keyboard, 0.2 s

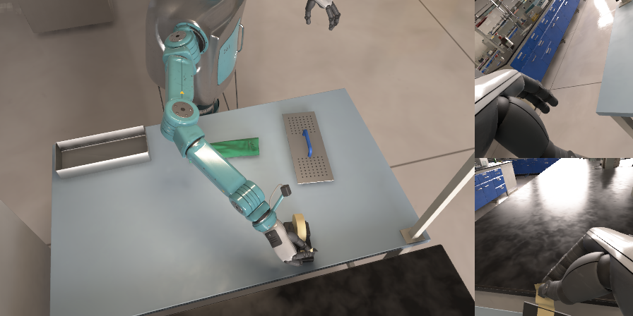R 172 992 393, 70 71 8, 8 3 -100, 0, tips 16 39 125, 17 51 126, 6 44 72. L 288 893 1207, 12 99 -8, -85 14 51, 72, tips 15 -3 124, 22 -90 126, 4 -91 126. Base. Camera 1935, -1 82 57, 100 1 0

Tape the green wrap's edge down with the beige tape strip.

R> a1 r1 w7 k4 middle 0 0 -3
